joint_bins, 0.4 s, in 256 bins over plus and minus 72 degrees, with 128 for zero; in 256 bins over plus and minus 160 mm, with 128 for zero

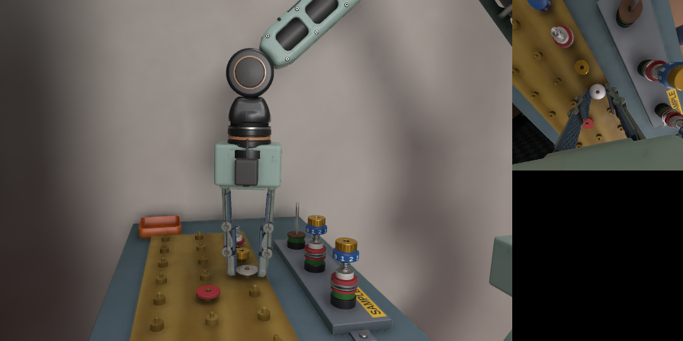R joints 38 28 20 106 -13 47 -87, 468 -179 888, 1 0 -100, -97 25 -1, 33. Torso joints 304. Base. Camera 568 377 1125, -19 -97 -17, -98 20 1

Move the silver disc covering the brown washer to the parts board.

128 127 128 128 128 128 128 85 128 128 128 128
